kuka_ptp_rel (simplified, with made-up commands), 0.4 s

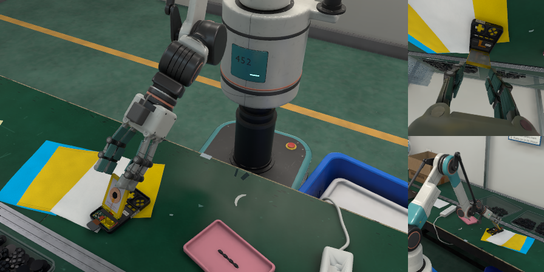R joints -3 49 152 -21 44 28, 811 -15 110, 73 -20 -65, 27 96 0, 57. Torso joints 87. Camera 1247 404 711, -67 -34 -66, -45 89 -1

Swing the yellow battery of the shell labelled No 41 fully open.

PTP_REL {A1 1.91, A2 -0.04, A3 -12.79, A4 8.84, A5 12.86, A6 -7.64}
GRIP(55.9)
